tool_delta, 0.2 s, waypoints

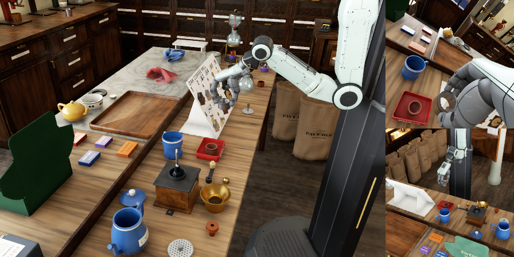R 127 569 1157, 0 100 1, -83 -1 55, 43, tips 19 25 148, 31 87 150, 8 87 150, -13 52 67. Base. Camera 817, 0 52 86, 100 0 0

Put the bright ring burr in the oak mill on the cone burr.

R556499498500501492485t501514497i499492499m500492498r500500500 B500500500
